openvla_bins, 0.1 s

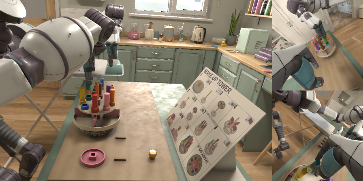R -190 -47 845, -8 92 39, -28 -40 87, 5, tips 21 38 153, 24 73 154, 9 55 79. L -127 -145 1045, -7 92 40, -17 -40 90, 19, tips 21 -30 153, 22 -86 155, 8 -55 93. Camera 1343, 7 -92 -39

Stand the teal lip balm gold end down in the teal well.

128 129 128 128 128 128 0 129 129 128 128 128 128 128 129 127 128 128 128 128 128 128 42 128 128 128 128 128 128 128 128 128
